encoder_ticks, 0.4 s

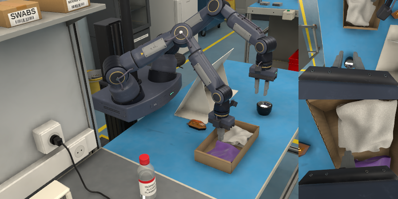R joints -47 81 -49 83 -133 -45 88, 508 -23 25, 0 0 -100, 99 -12 0, 0. L joints -1 52 10 65 -30 69 -71, 604 176 196, 0 0 -100, -100 0 0, 29. Torso joints 588. Base. Camera 1049 -1115 880, -58 67 -47, 78 62 -8
1513,2973,1492,2992,538,1538,3046,0,2039,2642,2156,2788,1708,2830,1245,29,588,0,0,2048

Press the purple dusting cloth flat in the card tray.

1514,2946,1469,2996,524,1512,3040,0,2040,2642,2156,2788,1708,2830,1245,29,588,0,0,2048
